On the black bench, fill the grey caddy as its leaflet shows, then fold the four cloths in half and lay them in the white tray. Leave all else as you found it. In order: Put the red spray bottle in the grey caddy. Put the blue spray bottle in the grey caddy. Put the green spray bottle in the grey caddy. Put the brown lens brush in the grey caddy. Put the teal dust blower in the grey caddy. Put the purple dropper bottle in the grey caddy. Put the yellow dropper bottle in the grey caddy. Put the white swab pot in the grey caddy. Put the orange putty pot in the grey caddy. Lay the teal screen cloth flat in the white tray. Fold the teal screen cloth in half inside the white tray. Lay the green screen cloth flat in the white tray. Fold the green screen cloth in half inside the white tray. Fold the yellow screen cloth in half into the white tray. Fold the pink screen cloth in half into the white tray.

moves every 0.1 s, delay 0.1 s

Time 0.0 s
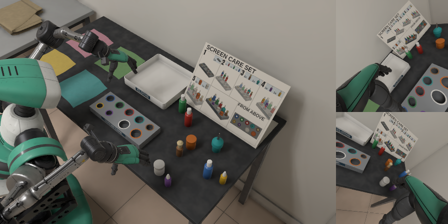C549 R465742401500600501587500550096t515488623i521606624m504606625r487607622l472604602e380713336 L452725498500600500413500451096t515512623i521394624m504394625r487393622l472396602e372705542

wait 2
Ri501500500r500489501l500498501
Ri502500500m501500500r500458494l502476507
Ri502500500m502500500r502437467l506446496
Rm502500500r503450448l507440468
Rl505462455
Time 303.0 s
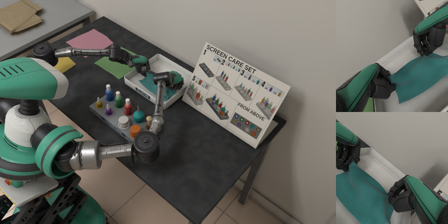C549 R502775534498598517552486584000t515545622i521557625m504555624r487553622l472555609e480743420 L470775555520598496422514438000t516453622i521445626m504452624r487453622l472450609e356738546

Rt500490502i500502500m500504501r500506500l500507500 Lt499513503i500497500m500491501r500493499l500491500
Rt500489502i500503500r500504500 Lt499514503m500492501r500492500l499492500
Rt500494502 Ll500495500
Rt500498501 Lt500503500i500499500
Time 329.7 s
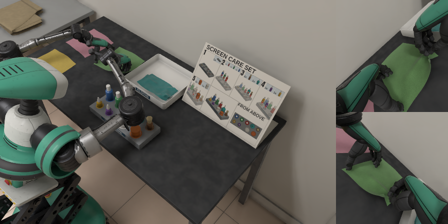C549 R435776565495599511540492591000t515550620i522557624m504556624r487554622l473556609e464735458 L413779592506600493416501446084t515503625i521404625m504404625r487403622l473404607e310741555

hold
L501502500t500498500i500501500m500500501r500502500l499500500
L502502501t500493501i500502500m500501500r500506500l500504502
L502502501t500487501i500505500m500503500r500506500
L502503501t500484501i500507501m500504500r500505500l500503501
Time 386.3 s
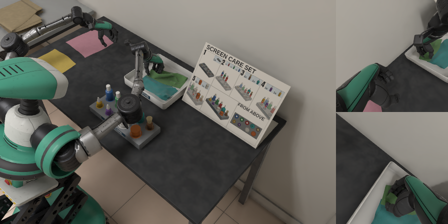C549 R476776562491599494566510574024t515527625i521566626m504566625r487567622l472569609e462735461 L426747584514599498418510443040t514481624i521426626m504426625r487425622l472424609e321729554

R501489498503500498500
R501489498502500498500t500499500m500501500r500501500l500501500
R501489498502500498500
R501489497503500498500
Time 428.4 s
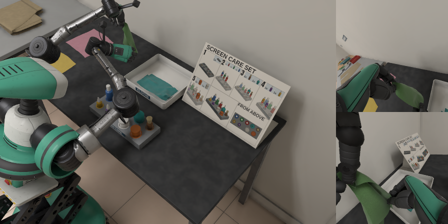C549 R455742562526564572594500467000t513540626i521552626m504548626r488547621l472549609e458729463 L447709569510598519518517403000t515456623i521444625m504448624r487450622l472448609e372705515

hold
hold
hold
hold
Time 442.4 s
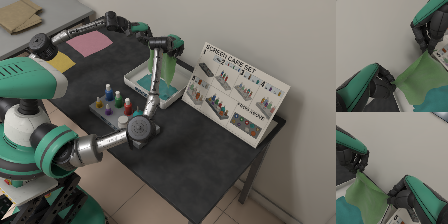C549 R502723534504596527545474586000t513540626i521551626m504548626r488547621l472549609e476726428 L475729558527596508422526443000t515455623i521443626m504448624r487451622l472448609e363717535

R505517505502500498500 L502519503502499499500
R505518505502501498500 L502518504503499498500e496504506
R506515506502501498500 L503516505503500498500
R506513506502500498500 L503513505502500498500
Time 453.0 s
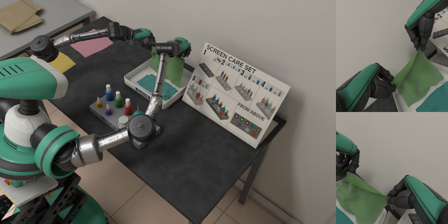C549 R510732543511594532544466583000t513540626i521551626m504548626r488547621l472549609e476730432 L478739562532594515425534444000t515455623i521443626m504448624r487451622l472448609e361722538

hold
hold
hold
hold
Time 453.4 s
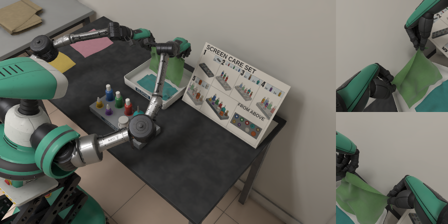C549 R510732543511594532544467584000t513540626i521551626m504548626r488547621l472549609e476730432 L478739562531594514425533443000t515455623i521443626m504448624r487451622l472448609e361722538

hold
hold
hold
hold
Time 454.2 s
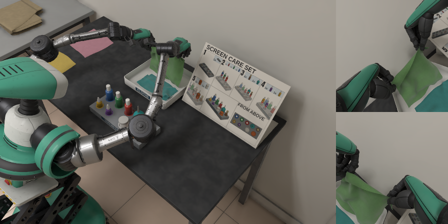C549 R510732543511594532544467584000t513540626i521551626m504548626r488547621l472549609e476730432 L478739562531594514425533443000t515455623i521443626m504448624r487451622l472448609e361722538

hold
hold
hold
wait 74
R499501499e500496496 L499501499
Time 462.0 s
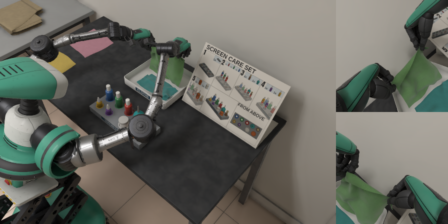C549 R510732543511594532544467584000t513540626i521551626m504548626r488547621l472549609e476730432 L478739562531594514425533443000t515455623i521443626m504448624r487451622l472448609e361722538

R497504499e501499496 L499504498
R497506499e502504497 L498507497
R497509499e502505496 L498508497
R498508500 L500508500
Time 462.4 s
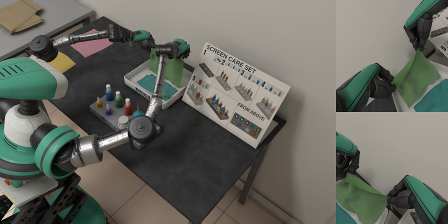C549 R509734543511594532544466583000t513540626i521551626m504548626r488547621l472549609e476731431 L478740561531594514425534444000t515455623i521443626m504448624r487451622l472448609e360722539

R500504501501500500500 L503504502501500499500
R501506502501500499500 L504505505501500499500
R503505503501500499500 L506503507501500499500
R504504504501500499500 L507503508502500499500
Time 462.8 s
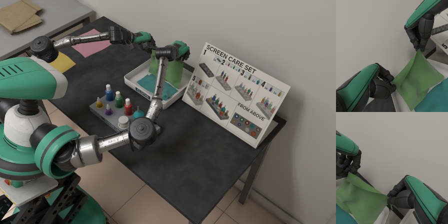C549 R510737544511594533543465583000t513540626i521551626m504548626r488547621l472549609e477732430 L479743562532594515425535444000t515455623i521443626m504448624r487451622l472448609e361723539

R504504504502500499500 L506504508502500498500
R504506504502500498500 L506506508502500498500
R504508505502500498500 L506508508502500498500
R504509506502500498500 L507509508502500498500
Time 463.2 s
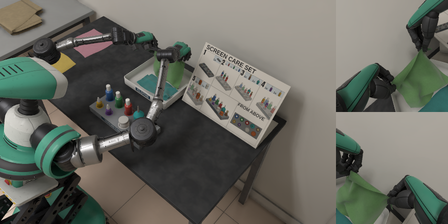C549 R512740546513593535543463582000t513540626i521551626m504548626r488547621l472549609e477733431 L482746566534592518426538445000t515455623i521443626m504448624r487451622l472448609e363725539

R505509505502500498500 L507510509502500498500
R505509505502500498500 L506510508502500498500
R505510505502500498500 L506510508502500498500
R504510505502500498500 L507509508502500498500
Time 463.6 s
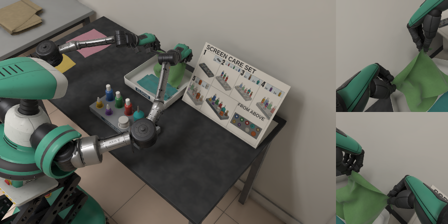C549 R513743548515591538542460581000t513540626i521551626m504548626r488547621l472549609e477736431 L484750569536591520426541446000t515455623i521443626m504448624r487451622l472448609e365729538

R505510505502500499500 L507510508502500498500e506504497
R505509505502500499500 L506510508
R505509505502500498500 L506509508502500498500
R504509505502500498500 L506510508502500498500
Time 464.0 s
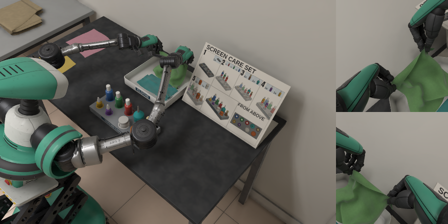C549 R516748550517590540541456580000t513540626i521551626m504548626r488547621l472549609e477738432 L488754573538590522427544447000t515455623i521443626m504448624r487451622l472448609e367731537

R504510505502500498500 L506510508502499498500
R504509506502500498500 L506510508502499498500
R505509505502500498500e500501503 L506510508502500498500
R505509505502500498500 L506510509502500499500
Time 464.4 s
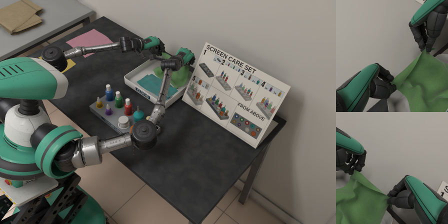C549 R518752553520588543540453579000t513540626i521551626m504548626r488547621l472549609e477741433 L491759577541588525429548448000t515455623i521443626m504448624r487451622l472448609e370734535

R505509505502500498500 L506510508502500499500
R503510504 L505509506502500498500
R503508503501500499500 L504509505
R502505502 L502506503
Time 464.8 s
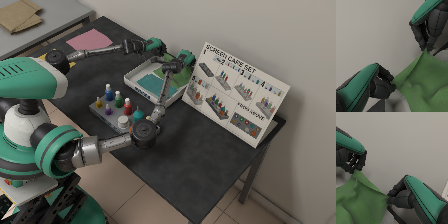C549 R520757555522587544539451578000t513540626i521551626m504548626r488547621l472549609e477742434 L493763580542586527430550449000t515455623i521443626m504448624r487451622l472448609e373738532

R501503500 L501503501
L500501500
hold
hold
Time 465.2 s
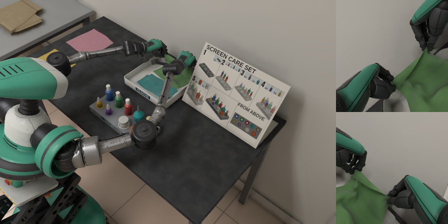C549 R520758555522587545538450578000t513540626i521551626m504548626r488547621l472549609e477743434 L494765580543586527430550449000t515455623i521443626m504448624r487451622l472448609e374739531

hold
hold
hold
hold
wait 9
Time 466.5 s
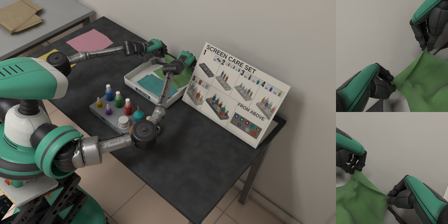C549 R520758555522587545538450578000t513540626i521551626m504548626r488547621l472549609e477743434 L494765581543586527430550449000t515455623i521443626m504448624r487451622l472448609e374739531

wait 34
R498500498499500501500 L498500499500500501500
R497501497499500502500 L497500497499500502500
R495502495498500503500 L495500495497500502500
R494503493496500503500 L494500494496500503500
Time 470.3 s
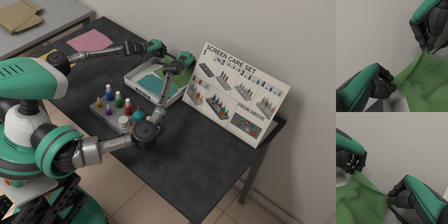C549 R520758555521587544539451578000t513540626i521551626m504548626r488547621l472549609e477743434 L493765580541587527429549449000t515455623i521443626m504448624r487451622l472448609e374739532

R493503493496500503500 L493501494496500504500
R493503493496500504500 L494501493496500504500
R493504493496500504500 L494502494496500504500
R493504493495500504500 L495502494495500504500
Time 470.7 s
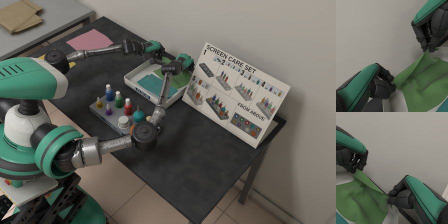C549 R517760552516590539542457580000t513540626i521551626m504548626r488547621l472549609e477743432 L491766577537590522427543446000t515455623i521443626m504448624r487451622l472448609e372738534

R494505494495500504500 L495503495495500504500
R494505494495500504500 L495503496495500504500
R494505494495500505500 L496503496495500504500
R494505494495500505500 L496503496495500505500
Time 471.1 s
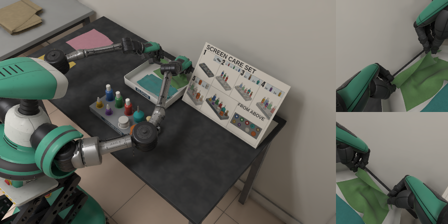C549 R514762549511594533544466583000t513540626i521551626m504548626r488547621l472549609e478742432 L488767575532594515425535444000t515455623i521443626m504448624r487451622l472448609e372737534

R494506494495500504500 L496503496495500505500
R494506494495500504500 L496503495495500504500
R495506494495500505500 L496504496495500504500
R495505495495500505500 L496504497495500505500
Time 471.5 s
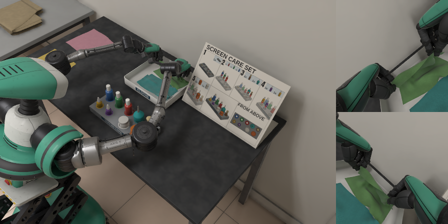C549 R511766546504597525546476585000t513540626i521551626m504548626r488547621l472549609e478742432 L486769573525597507423524441000t515455623i521443626m504448624r487451622l472448609e374737532

R495504495495500503500 L497503496496501504500
R496503496497500502500 L498502497497501503500
hold
R500500499499500501500
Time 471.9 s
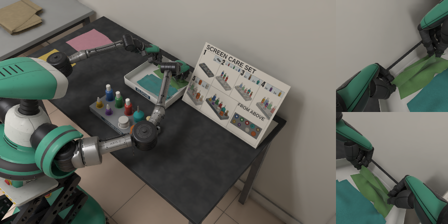C549 R509767544500598520547482587000t513540626i521551626m504548626r488547621l472549609e477742432 L485770572520598502421517441000t515455623i521443626m504448624r487451622l472448609e376737529

L499499500
hold
hold
hold
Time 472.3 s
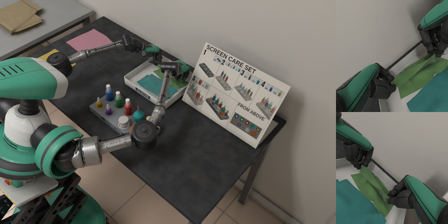C549 R509768544499598519547483587000t513540626i521551626m504548626r488547621l472549609e477742433 L485770571520598502421517441000t515455623i521443626m504448624r487451622l472448609e376737529

hold
hold
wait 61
R499501499 L499500499
R498502499 L497501498
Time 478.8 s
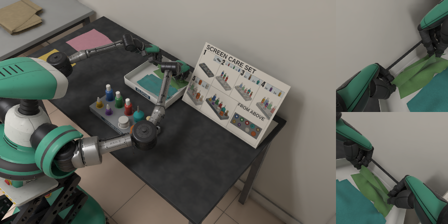C549 R509768544499598519547483587000t513540626i521551626m504548626r488547621l472549609e477742433 L485770571520598502421517441000t515455623i521443626m504448624r487451622l472448609e376737529

R497504498 L496502497
R496505497e501499492 L496502496
R497506496 L496502496
R497505497 L496503496e492497508
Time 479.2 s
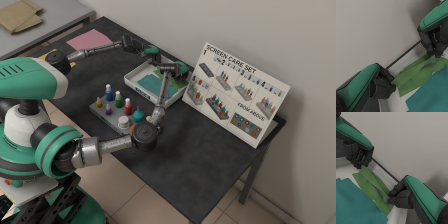C549 R508769543499598519547483587000t513540626i521551626m504548626r488547621l472549609e478742431 L484771570520598502421517441000t515455623i521443626m504448624r487451622l472448609e373738532

R498505498 L497504497
R498505498 L498504499
R499503498 L499503499
R499503498 L499502499
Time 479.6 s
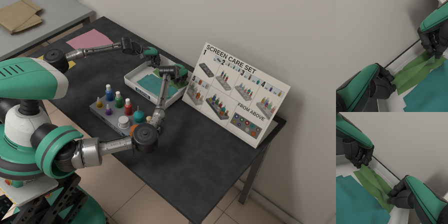C549 R507772542499598519547483587000t513540626i521551626m504548626r488547621l472549609e478743430 L483773569520598502421517440000t515455623i521443626m504448624r487451622l472448609e371737535

L499501499
hold
hold
hold
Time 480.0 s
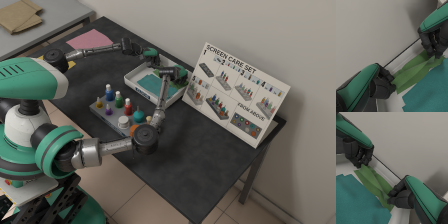C549 R507773542499598519547483587000t513540626i521551626m504548626r488547621l472549609e478743429 L482774569520598502421517441000t515455623i521443626m504448624r487451622l472448609e371738535

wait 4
R500500500 L500500500
R500501500 L501501501
R500503500 L501503501
R500504500 L501504501
R500504500 L501504502
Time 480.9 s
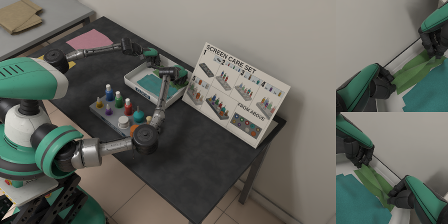C549 R507773542499598519547483587000t513540626i521551626m504548626r488547621l472549609e478743429 L483774569520598502421517440000t515455623i521443626m504448624r487451622l472448609e371738535

R500504500 L501504502
R500503500 L501503501
R500502500 L500502501t501494497i500508497m500501500
L500501501t501498499i500506498m500500501
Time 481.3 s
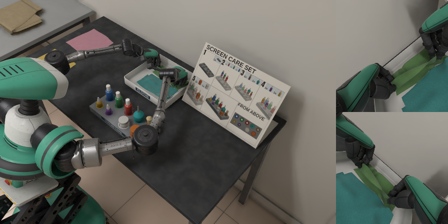C549 R507775542499598519547483587000t513540626i521551626m504548626r488547621l472549609e478744429 L483777570519598502421517441000t515455623i521443626m504448624r487451622l473448609e372739534

Lt501500500i500505499m500499501
hold
hold
Lt500498499
Lm500501500l500501500
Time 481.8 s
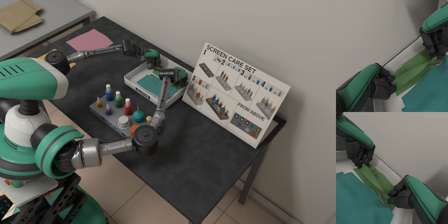C549 R507776542499598519547483587000t513540626i521551626m504548626r488547621l472549609e478744429 L484777570520598502421517441000t515457623i521444626m504448625r487451622l473449609e372739534

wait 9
Ri499488495 Ll499500500
Rt503515495i500492497m500498498r500503500l500502501 Lt500499500i500503499m500499500r500498500l499498500
Rt502504498i500501500m500504499r500507500l499506501 Lt500503501i500501499m500497500r500495500l499495500
Rt502498498i499505500m500507499r500508500l500506500 Lt500505502i500500499r500493500
Rt502497498m500506499r500507500l500506500
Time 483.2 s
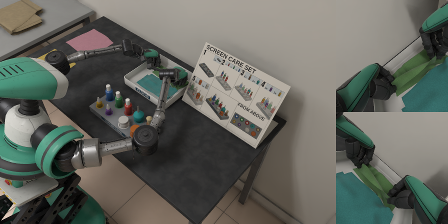C549 R507776542499598519547483587000t514541626i522553626m504550626r488550621l472552610e478744429 L483777570519598502421517441000t515458623i521445626m504447625r487449622l473447609e372739534

Rt501496499i499503499m500505500l501504500 Lt500503501m500499501l499497500
Ri500500499m500501500 Lt500501500l499496500
Ll500496500
Rt500497501i500502500m500502500r500503500l500504500 Lt500503500i500497501m500497500r500497500l500496500
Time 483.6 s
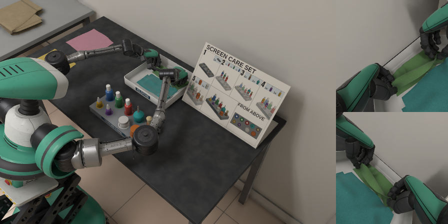C549 R507776542499598519547483587004t515538624i521556625m504557625r488557621l473558610e478744429 L483777570520598502421517441003t515462625i521444625m504444626r487444622l472443609e372739534

L499499500
hold
Li500499500
Rt500497500i500503500m500503500r500502500l500502500 Lt500502500i500498500m500498500r500498500l500498500
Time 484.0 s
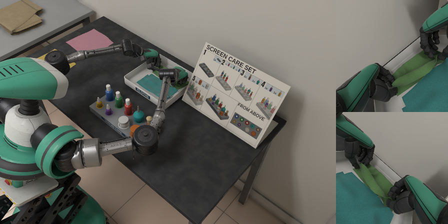C549 R507776542499598519547483587008t515535625i521558625m504558625r488559621l473561610e478744429 L483777570520598502421517441008t515465625i521442626m504442625r487441622l472439609e372739534

R500498500r500503500l500503500 L500499500t500503500i500497500m500497500r500497500l500497500
Ri500503500
hold
L500499499
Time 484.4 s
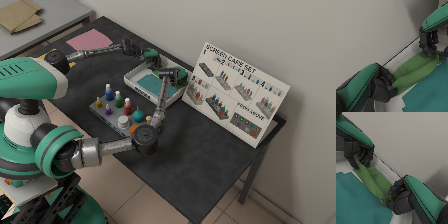C549 R507775542499598519547483587014t515532625i521561625m504561625r488562621l472564610e478744429 L483777570520598502421517441014t515468625i521439626m504439625r487438622l472436609e372739534

hold
Rt500497500i500502500m500503500r500502500l500502500 L500499500t500502500i500498500m500498500r500498500l500498500
Ri500503500r500503500l500503500 Lt500503500i500497500m500497500r500497500l500497500
Rm500503500 L500499500m500497500
hold
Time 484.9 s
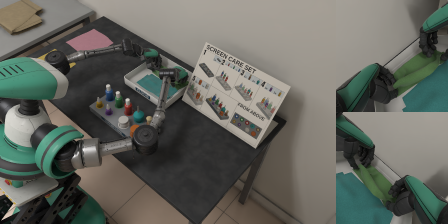C549 R507775542499598519547483587019t515530625i521564625m504564625r488565621l472567610e478744429 L483777571520598502421517441019t514470625i521436626m504436626r487436622l472433609e372739534

hold
hold
Rt500497500i500502500m500502500r500502500l500502500 Lt501502500i500498500m500498500r500498500l500498500
R500498500i500503500m500503500r500503500l500503500 Lt501503500i500497500m500497500r500497500l500497500
Rt500497500 L500498500
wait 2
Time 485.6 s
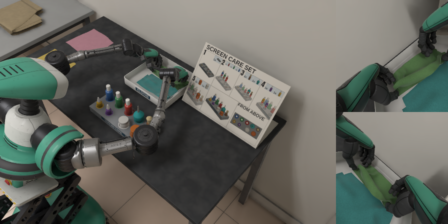C549 R507775542499598519547483587026t515527625i521567625m504567625r488568621l472570610e478744429 L484776571520598502421517441026t515473625i521433626m504433626r487432622l473430609e373739534

hold
Rt500498500i500502500m500502500r500502500l500502500 Lt500502500i500498500m500498500r500498500l500498500
hold
Ri500501500m500501500r500501500
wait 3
R499497499 L499497500
R499494499i500501500m500501500r500501500 L499494499i500499500
